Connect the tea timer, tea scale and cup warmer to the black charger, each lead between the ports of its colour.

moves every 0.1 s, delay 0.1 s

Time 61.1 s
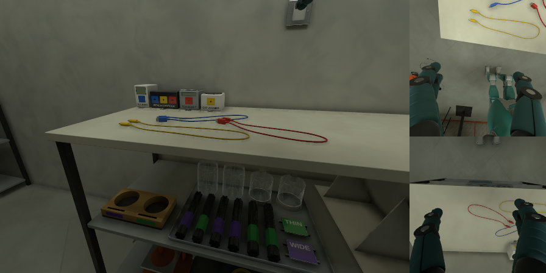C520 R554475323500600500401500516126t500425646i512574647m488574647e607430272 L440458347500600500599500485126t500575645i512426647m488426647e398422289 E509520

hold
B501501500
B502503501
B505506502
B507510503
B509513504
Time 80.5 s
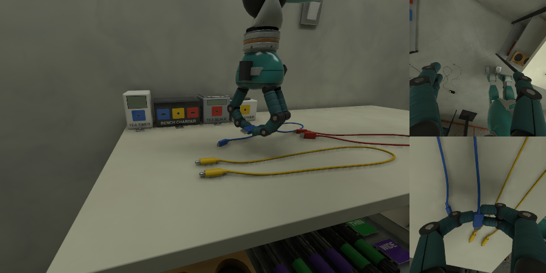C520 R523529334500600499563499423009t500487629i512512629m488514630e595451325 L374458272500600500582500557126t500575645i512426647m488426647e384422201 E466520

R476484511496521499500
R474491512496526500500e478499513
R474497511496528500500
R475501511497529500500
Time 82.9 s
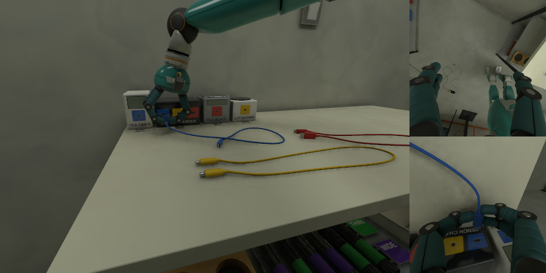C520 R473533365474597500411477461009t500487629i512511629m488514630e557460341 L374458272500600500582500557126t500575645i512426647m488426647e384422201 E466520

hold
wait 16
R498499504
R497499508500500499500
R496499510500500498500
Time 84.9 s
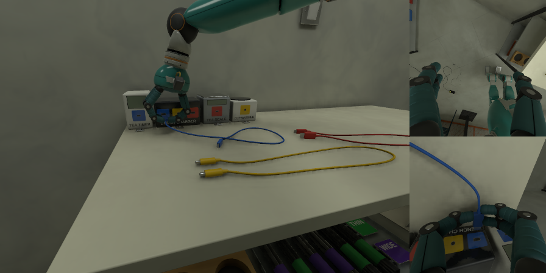C520 R472533366475597500411477461009t500487629i512511629m488514630e556460341 L374458272500600500582500557126t500575645i512426647m488426647e384422201 E466520

R495498510500499498500
R496498509
R498499508
hold
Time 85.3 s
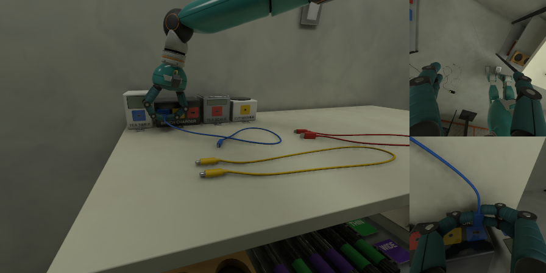C520 R471533370477597500411479461009t500487629i512511629m488514630e552461342 L374458272500600500582500557126t500575645i512426647m488426647e384422201 E466520

hold
hold
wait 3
R500501502
R500501503
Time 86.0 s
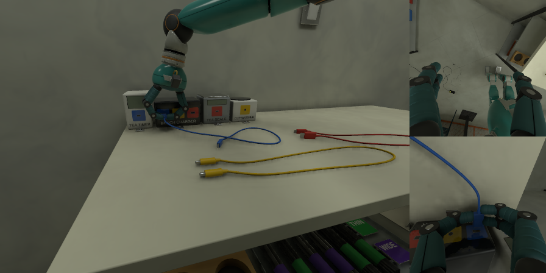C520 R471533371477597500411479460009t500487629i512511629m488514630e552461342 L374458272500600500582500557126t500575645i512426647m488426647e384422201 E466520

R499501503
R499500504
R499499505
R499499506
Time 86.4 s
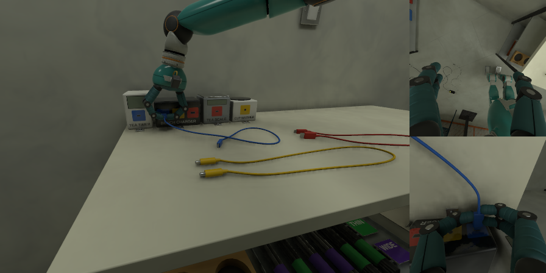C520 R470533372477597500411479460009t500487629i512512629m488514630e551462342 L374458272500600500582500557126t500575645i512426647m488426647e384422201 E466520

R499499507
R498499508
R498499509
R498499510
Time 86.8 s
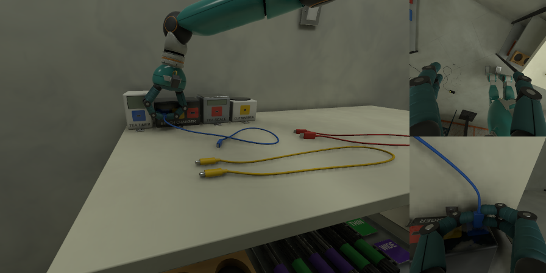C520 R470533373477597500411479460009t500487629i512512629m488514630e550462342 L374458272500600500582500557126t500575645i512426647m488426647e384422202 E466520

R499499510501501500500
hold
R500499504
R500499502
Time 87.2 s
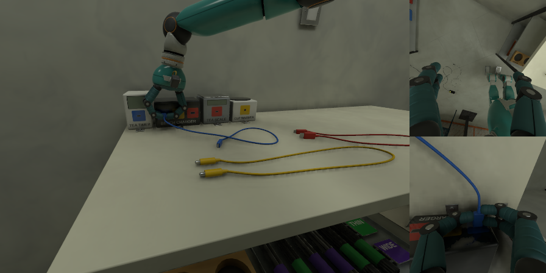C520 R470533374477597500411479461009t500487629i512511629m488514630e549463342 L374458272500600500582500557126t500575645i512426647m488426647e384422202 E466520

R500500500
R501500499
hold
hold
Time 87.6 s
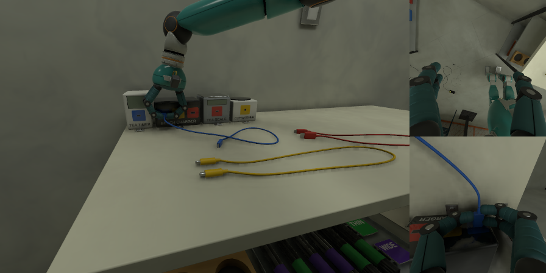C520 R470533374477597501410479461009t500487629i512511629m488514630e550462342 L374458272500600500582500557126t500575645i512426647m488426647e384422201 E466520

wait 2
R500500500
R500500501t500509494i500494497m500491496
Rt500501498i500501500m500498499
Rt500495500i500506501m500503500
Rt500495501i500506502m500504501
Rt500495500i500506501
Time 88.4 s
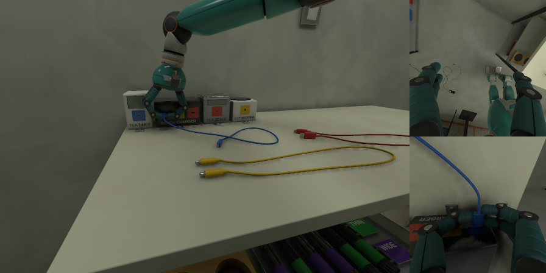C520 R470533374477597501410479461014t500484629i512514630m488516630e550462342 L374458272500600500582500557126t500575645i512426647m488426647e384422201 E466520

Ri500504501m500503501
Rt500499500i500501500m500501500
R500498499
R500492498t500501500m500499500
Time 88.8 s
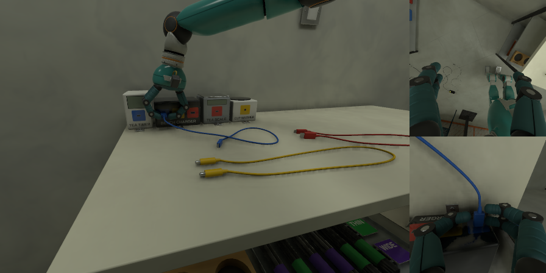C520 R470533374477597501410479461021t500480629i512519631m488519631e550462342 L374458272500600500582500557126t500575645i512426647m488426647e384422201 E466520

R501485495500500499500
R502477487500502497500
R504472480499505494500e502479498
R506470473499506491500e497477497
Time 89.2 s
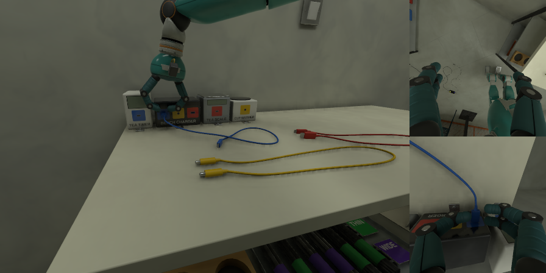C520 R471525370480598501409482463020t500481629i512518631m488518631e551459341 L374458272500600500582500557126t500575645i512426647m488426647e384422201 E466520

R506471470499507489500e494477496
R506475472499507489500e492483497
R505481477498505491500e494487497
R503485484499503494500e494491498
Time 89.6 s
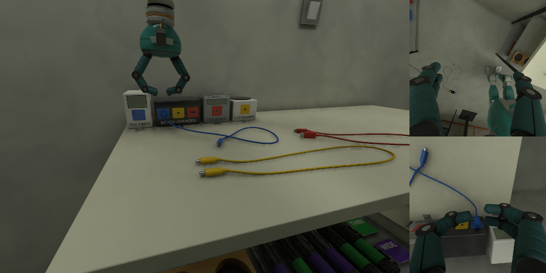C520 R474513358495600501404496472020t500481629i512518631m488518631e550450340 L374458272500600500582500557126t500575645i512426647m488426647e384422202 E466520

R502492490499502496500e496496499
R501495495
hold
hold
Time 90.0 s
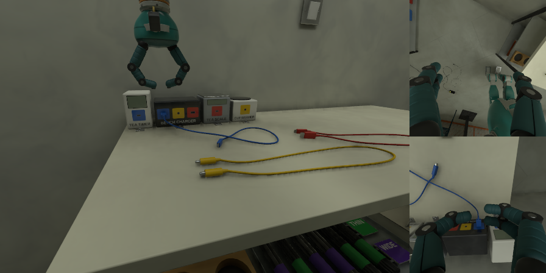C520 R475510354500600500403500475020t500481629i512518631m488518631e548447339 L374458272500600500582500557126t500575645i512426647m488426647e384422201 E466520

hold
B499498502
B496493509
B493487520
R501500500500501500500 B489480530
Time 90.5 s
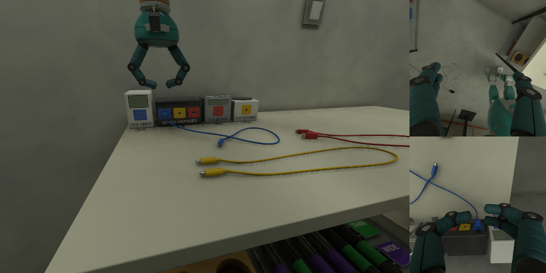C520 R475510354500600500403500475020t500481629i512518631m488518631e549447339 L374458272500600500582499557126t500575645i512426647m488426647e384422202 E466520

B486474538
R501500500500500500500 B484469544
B483467549
R501500500 B482466550
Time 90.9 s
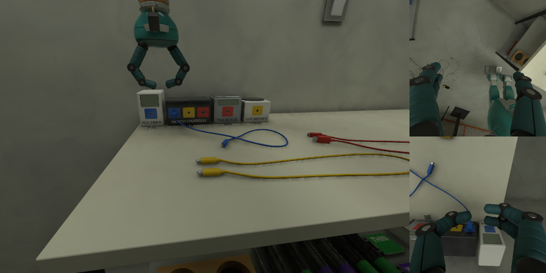C520 R475510354500600500403500475020t500481629i512518631m488518631e548447339 L374458272500600500582499557126t500575645i512426647m488426647e382422204 E466520

B482466550
B483468547
B486472541
B488477534
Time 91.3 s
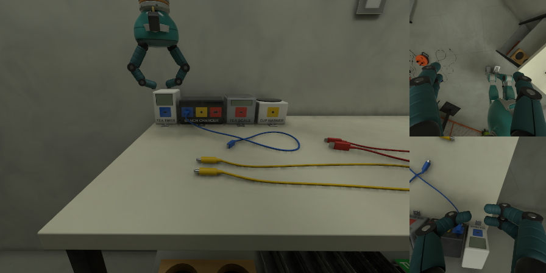C520 R475510354500600500403500475020t500481629i512518631m488518631e548447339 L374458272500600500582500557126t500575645i512426647m488426647e382422203 E466520

B491483526
B494490516
hold
hold
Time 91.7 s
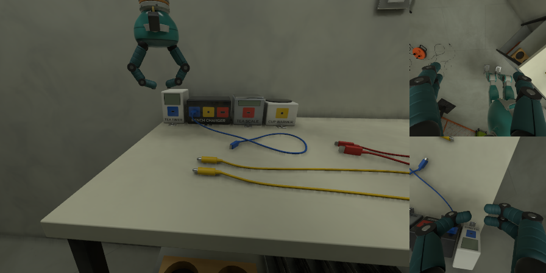C520 R475510354500600500403500475020t500481629i512518631m488518631e548447339 L374458272500600500582500557126t500575645i512426647m488426647e383422202 E466520

R499500500500499500500i500499500m500499500 B500500500
R502501499500496500500t500504500i500495500m500495500
R505501498500492500500
R508502497500485501500t500504500i500495500m500495500
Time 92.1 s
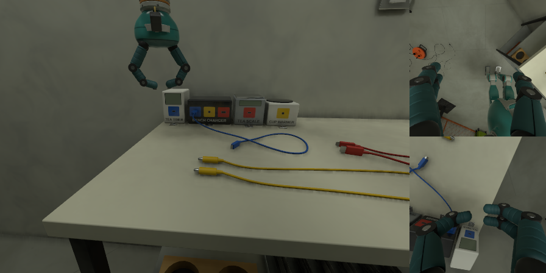C520 R475510354500600500404500471016t500483629i512516631m488516631e548447339 L374458272500600500582500557126t500575645i512426647m488426647e384422201 E466520

R509503496499479501500t500503500i500495500m500495500
R512504494499474501500t500503500
R515505493499470501500t500503500
R516505493499467501500t500500499i500499499m500499499e516502499
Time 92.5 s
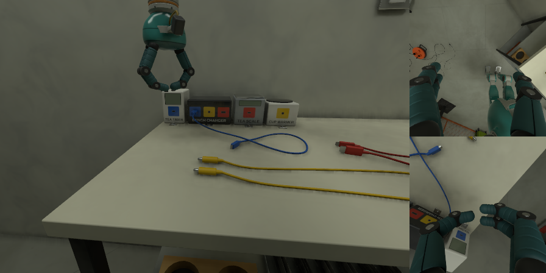C520 R480512352498600499419498441007t500487629i512511631m488510631e554448339 L374458272500600500582500557126t500575645i512426647m488426647e384422201 E466520

R515505493499467500500t500503498i500496498m500496498e516500498
R515505492499467500500t500500499i500499500m500499500e515501498
R516505492498466500500t500503499i500497499m500497499e515502498
R516504493498466500500t500501502i500501501m500502501
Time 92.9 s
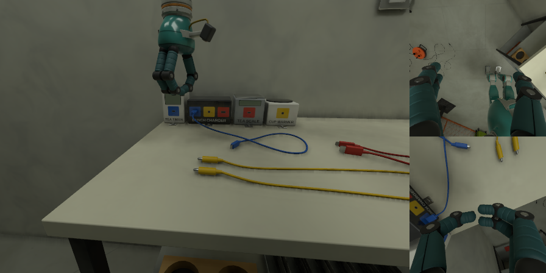C520 R487514348499600497458497409003t500488628i512509630m488508630e561449339 L374458272500600500582500557126t500575645i512426647m488426647e384422201 E466520

R515504493499467500500
R515505493499467500500
R516505493498466500500
R516505492498466500500
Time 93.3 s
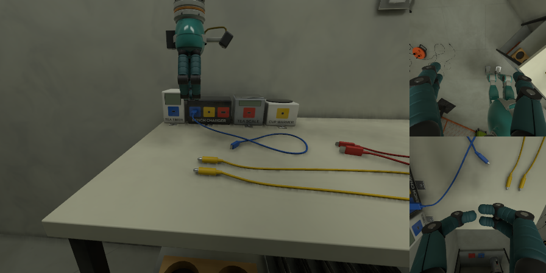C520 R494516345501600495508495400003t500489630i512509630m488509630e567451338 L374458272500600500582500557126t500575645i512426647m488426647e384422201 E466520

R515505492498467500500e509499497
R515506492499467499500
R516507492499468499500
R518512492499471499500
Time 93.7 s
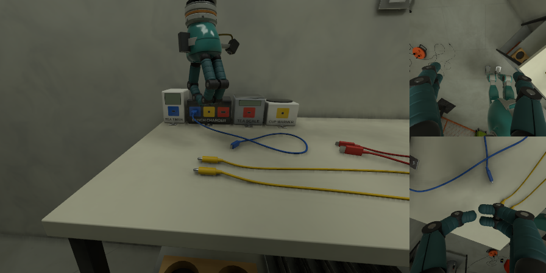C520 R501518342504600494555493417003t500489630i512509630m488510631e571451337 L374458272500600500582500557126t500575645i512426647m488426647e384422201 E466520

R518517491499477500500
R518521491499485500500
R516522493500492499500
R512518494
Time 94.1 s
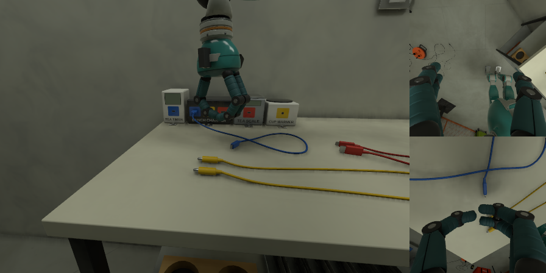C520 R508526338507600495577492437003t500489630i512509630m488510631e577453335 L374458272500600500582500557126t500575645i512426647m488426647e384422201 E466520

R508513496
R504507498
hold
hold
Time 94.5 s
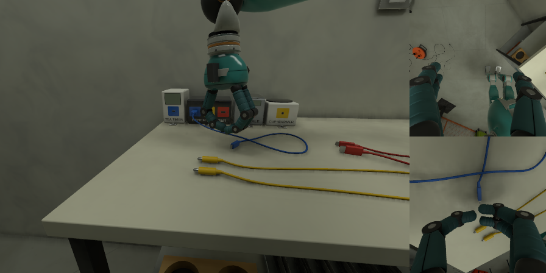C520 R511531337507600495578491438003t500489630i512509630m488510631e580455334 L374458272500600500582500557126t500575645i512426647m488426647e384422201 E466520

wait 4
R502503503498500498500
R505507506496500496500
R507511508495500494500
R507511509495499493500
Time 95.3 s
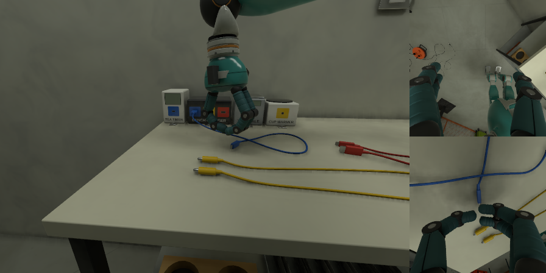C520 R513532338510599492577487438003t500489630i512509630m488510631e579456335 L374458272500600500582500557126t500575645i512426647m488426647e384422202 E466520

R507510508495499493500e488504505
R505509506496500495500e489503504
R503508504498500497500
R502507501499500499500
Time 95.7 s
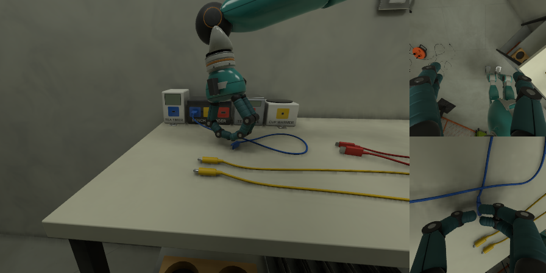C520 R515537341519597485576476440003t500489630i512509630m488510631e575458337 L374458272500600500582500557126t500575645i512426647m488426647e384422201 E466520

R501504500
R501502499
R503501498
R504501497i500501501
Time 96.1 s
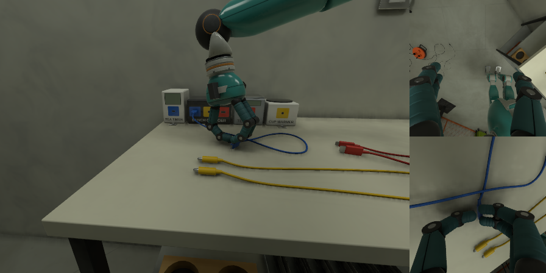C520 R516538341520597484576474440003t500489630i512509630m488509630e574458337 L374458272500600500582500557126t500575645i512426647m488426647e384422202 E466520

R504502496
R504502496
R504502497i500502501m500501501
R504502497501500502500i500502501
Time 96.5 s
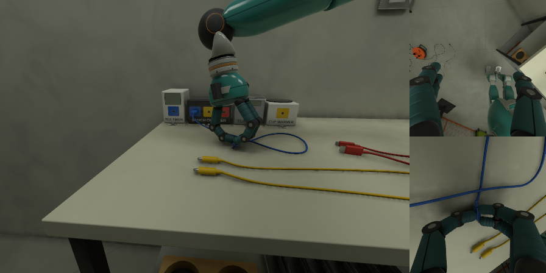C520 R518538340520597484576474440003t500489630i512509630m488510630e576458337 L374458272500600500582500557126t500575645i512426647m488426647e384422202 E466520

R504502497502500506500t500499500i500501501
R504502497502500509500
R506503498500501512500i500499500
R508503500498502514500
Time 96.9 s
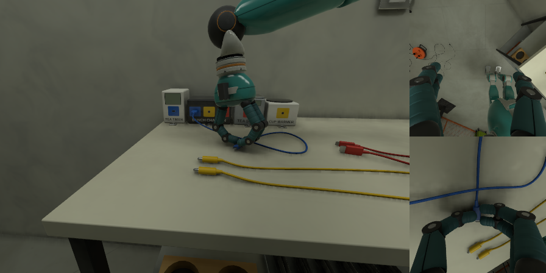C520 R519539339513598486577482439004t500490629i512511631m488510631e581457334 L374458272500600500582500557126t500575645i512426647m488426647e384422202 E466520

R508502502496505513500
R506502503495508510500t500498502
R502502503497512507500
R499502503500515503500t500498503
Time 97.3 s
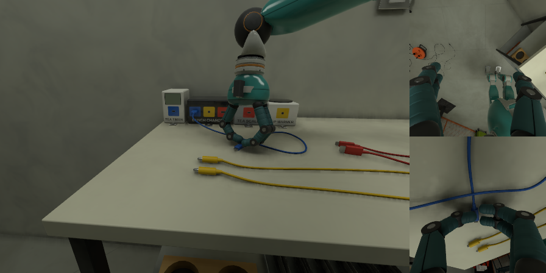C520 R521539339493598482575493435003t500490628i512510631m488510631e591455328 L374458272500600500582500557126t500575645i512426647m488426647e384422202 E466520

R498502503504515498500
R497502504506512493500
R497502503506506488500t500497503m500499500
R496502503505499485500t500493503i500503500m500502500
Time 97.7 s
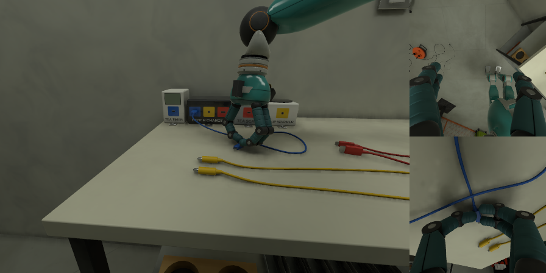C520 R520539341492599488560495421004t500490629i512510631m488511631e592455328 L374458272500600500582500557126t500575645i512426647m488426647e384422202 E466520

R495502503503492488500m500503500e476502514
R495502504501487492500t500492503m500504500e479501511
R497502502500484495500t500496501
R499502499499484497500t500501499m500502501
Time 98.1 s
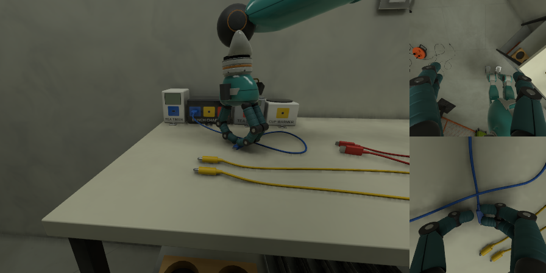C520 R519539342509599493566489426012t500484631i512512631m488513630e583456333 L374458272500600500582500557126t500575645i512426647m488426647e384422202 E466520

R502502497499488499500m500502501
R504503497499492501500
R505503496499495502500m500503502
R505504496499498503500t500501499
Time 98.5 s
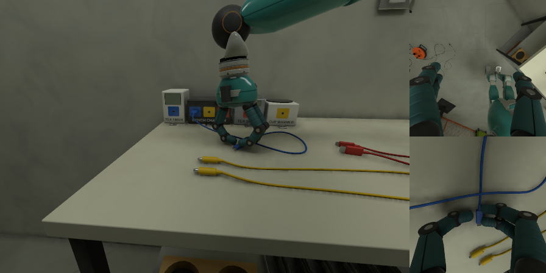C520 R519540341512599494579487440011t500485630i512513631m488512628e582457334 L374458272500600500582500557126t500575645i512426647m488426647e384422202 E466520

R505504496502502505500m500504504
R505502497504504506500m500501502
R504502497505502506500m500499500
R502502499504501505500m500498499
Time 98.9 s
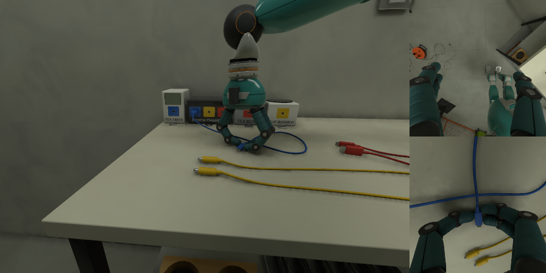C520 R521541340505600496578493438012t500486629i512513631m488516632e588456331 L374458272500600500582500557126t500575645i512426647m488426647e384422201 E466520

R501501500502500503500t500500501
R500501500501500501500i500501500m500498500
hold
hold
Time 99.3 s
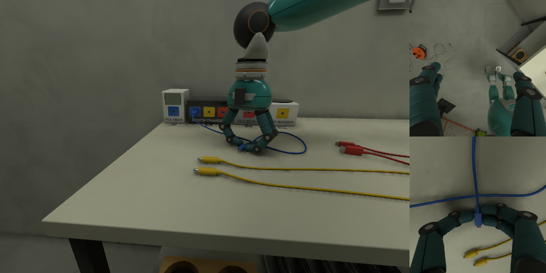C520 R522541339500600500578500438011t500486629i512513631m488514631e591455329 L374458272500600500582500557126t500575645i512426647m488426647e384422201 E466520

Ri500496500m500499500
Ri500495500m500501500
hold
Ri500500499m500499500
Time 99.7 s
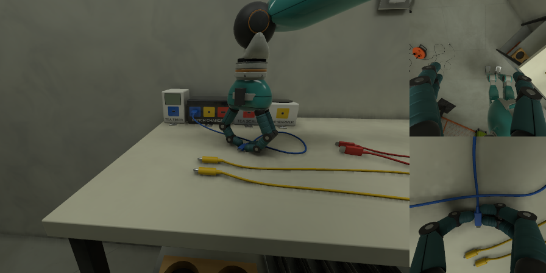C520 R522541339500600500578500438010t500486629i512511631m488513631e591455329 L374458272500600500582500557126t500575645i512426647m488426647e384422201 E466520

Rt500506497i500497498m500495498
Rt500511493i500492495m500490495
Rt500515490i500488493m500487493
R500498500t500514491i500488493
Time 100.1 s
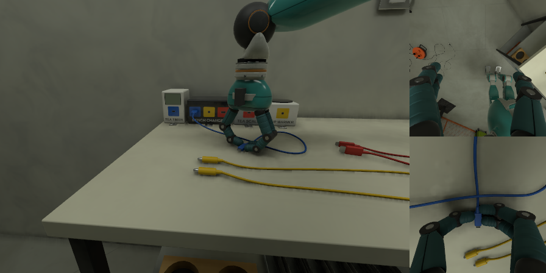C520 R522541339500600500578500438007t500488628i512510630m488512630e591455329 L374458272500600500582500557126t500575645i512426647m488426647e384422201 E466520

R500494500
R500491500
R500489500
R500486500
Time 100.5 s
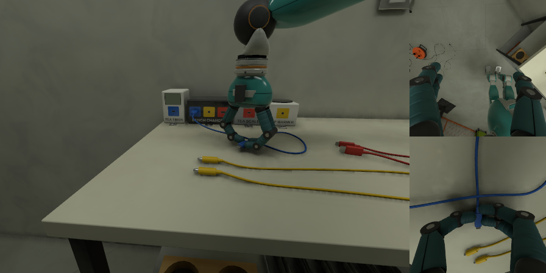C520 R522539339500600500578500438005t500489627i512509630m488512630e591454328 L374458272500600500582500557126t500575645i512426647m488426647e384422201 E466520

R500485500
R500487500
R500490500
hold
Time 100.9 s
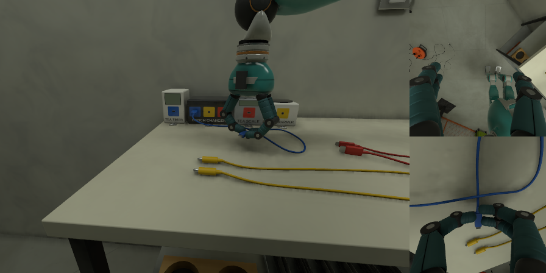C520 R522533339500600500578500438005t500489627i512509630m488512630e592453327 L374458272500600500582500557126t500575645i512426647m488426647e384422201 E466520

hold
R500500500
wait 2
R496494502500502500500
R492487505499505500500
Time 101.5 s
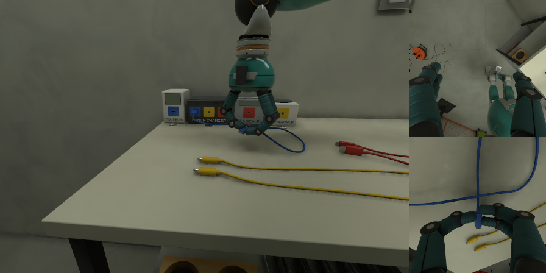C520 R522532339500600500578500438005t500489627i512509630m488512630e593452327 L374458272500600500582500557126t500575645i512426647m488426647e384422201 E466520

R486481507499511499500
R482480509499516499500
R479484511499522499500
R478490512499528498500
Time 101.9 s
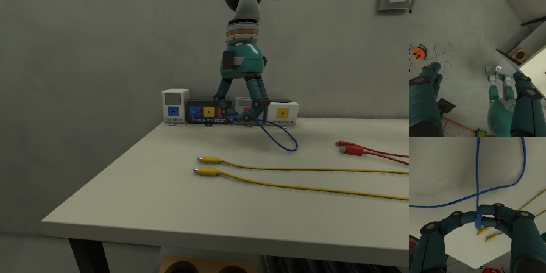C520 R516525342501600499568499426005t500489627i512509630m488512630e588452329 L374458272500600500582500557126t500575645i512426647m488426647e384422201 E466520

R478496512499531499500e478500511
R479500511499531500500e480500509
R480501511499531500500e479503509
R480502511498531500500e480502508
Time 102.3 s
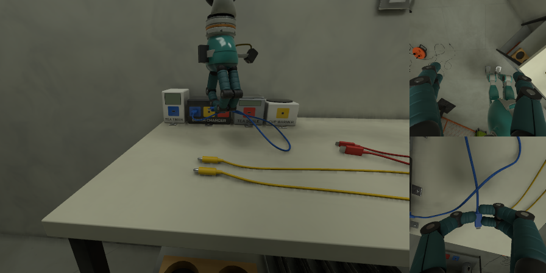C520 R507522347501600496530496405005t500489627i512509630m488512630e579452334 L374458272500600500582500557126t500575645i512426647m488426647e384422201 E466520

R480502511498532500500
R480502511499532500500
R481502510499531500500
R481502510499531501500
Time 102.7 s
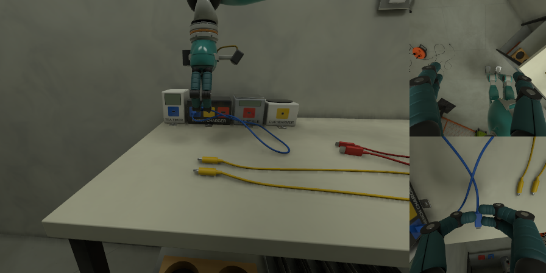C520 R498523352499600493482493402005t500489627i512509630m488512630e570454337 L374458272500600500582500557126t500575645i512426647m488426647e384422201 E466520

R481502511499531501500
R481502511499531501500
R480502510499532501500e484500503
R480501510499532501500e485497502
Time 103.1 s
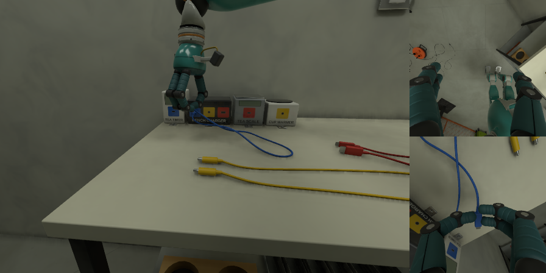C520 R490524356495600492440491421005t500489627i512509630m488512630e564456339 L374458272500600500582500557126t500575645i512426647m488426647e384422201 E466520

R480501510500531502500
R481502510500531502500
R481502510499531502500
R481502512500531502500
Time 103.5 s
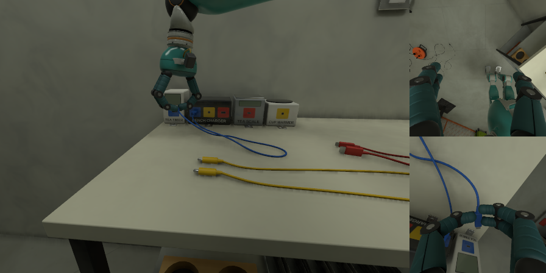C520 R481525361490599495410488458005t500489627i512509630m488512630e557456341 L374458272500600500582500557126t500575645i512426647m488426647e384422201 E466520

R482506514500530502500
R484509518500526502500
R492514522500517501500e484506502
R499517525
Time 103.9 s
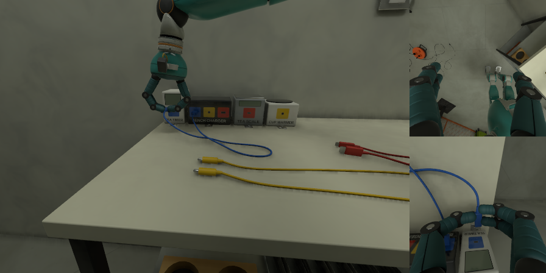C520 R473527367486599499401486500005t500489627i512509630m488512630e551458341 L374458272500600500582500557126t500575645i512426647m488426647e384422201 E466520

R501512521
R502506515501500500500
R501501508
hold
